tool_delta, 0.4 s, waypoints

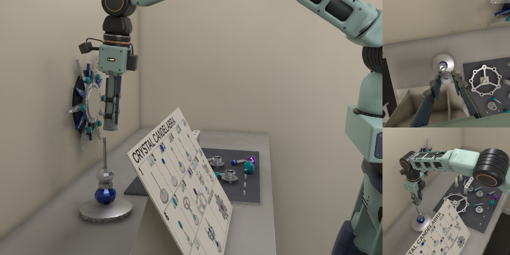R -192 230 1033, -9 100 1, 3 -1 100, 33. Base. Camera 1268, 1 23 97, 100 -2 0

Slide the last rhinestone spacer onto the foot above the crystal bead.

R514482506501500497495 B500500500
